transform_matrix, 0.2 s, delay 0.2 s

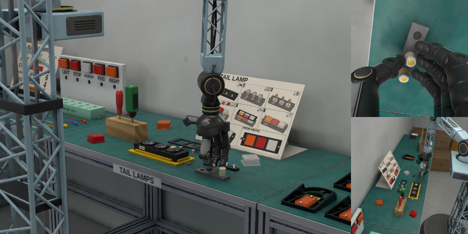R 406 -382 48, 4 1 -100, 97 26 4, 18, tips 0 -19 174, 30 17 177, 0 22 178, -30 15 177. Camera -1049 -1587 669, 71 67 -24, 69 -73 0
matrix: -0.257 0.965 0.044 0.406 0.966 0.257 0.008 -0.382 -0.003 0.044 -0.999 0.048; gripper: 0.018; thumb: 0.000 -0.019 0.174; index: 0.030 0.017 0.177; middle: 0.000 0.022 0.178; ring: -0.030 0.015 0.177

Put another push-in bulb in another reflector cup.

matrix: -0.238 0.970 0.044 0.410 0.971 0.238 0.008 -0.357 -0.003 0.045 -0.999 0.080; gripper: 0.003; thumb: 0.000 -0.014 0.173; index: 0.030 0.016 0.177; middle: 0.000 0.015 0.176; ring: -0.030 0.014 0.177
